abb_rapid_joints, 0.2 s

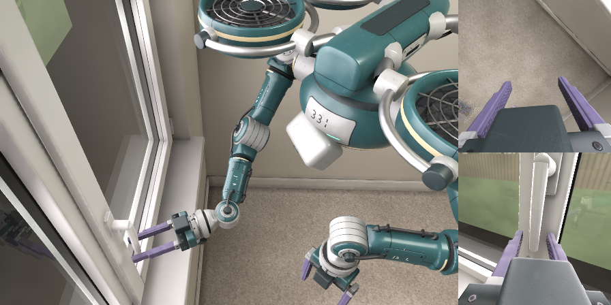R joints 43 -2 -49 40 -64 -55 105, 589 -155 1216, 92 -38 -7, -38 -93 0, 40. L joints 79 48 -82 102 83 -91 53, 350 200 1212, 0 0 -100, 0 -100 0, 80. Torso joints 850. Camera 695 278 1974, -46 -49 -74, -73 68 0
T_ROB_R: MoveAbsJ [43.3,-2.3,-49.5,40.4,-64.0,-55.1,105.0], vmax, fine, tool0;
T_ROB_R: g_MoveTo 40.0;
T_ROB_L: MoveAbsJ [78.7,48.2,-81.8,101.6,82.5,-91.2,52.9], vmax, fine, tool0;
T_ROB_L: g_MoveTo 80.0;
Set_torso [850.1];

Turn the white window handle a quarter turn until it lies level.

T_ROB_R: MoveAbsJ [45.6,-3.5,-49.6,35.5,-64.5,-53.3,107.5], vmax, fine, tool0;
T_ROB_R: g_MoveTo 34.0;
T_ROB_L: MoveAbsJ [78.7,48.2,-81.8,101.5,82.6,-91.3,52.8], vmax, fine, tool0;
